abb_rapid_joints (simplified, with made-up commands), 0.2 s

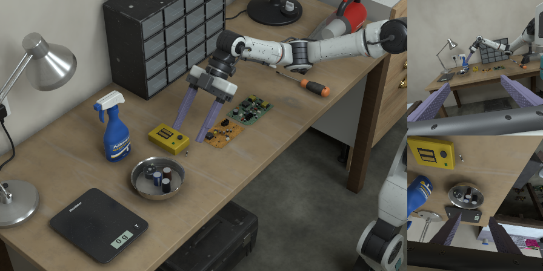R joints 21 57 15 91 -121 81 173, 554 -560 169, 68 0 -73, 0 100 0, 70. L joints 26 41 -10 106 -59 75 -59, 436 108 250, 4 -99 -13, -100 -3 -6, 128. Torso joints 323. Camera 1548 348 1381, -56 -48 -67, -64 77 -1
T_ROB_R: MoveAbsJ [20.8,57.4,14.8,90.8,-120.6,80.7,172.8], v10, fine, tool0;
T_ROB_R: g_MoveTo 70.2;
T_ROB_L: MoveAbsJ [26.0,41.0,-9.7,105.8,-59.0,74.6,-59.4], v10, fine, tool0;
T_ROB_L: g_MoveTo 128.0;
Set_torso [322.6];

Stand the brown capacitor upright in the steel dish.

Stop;
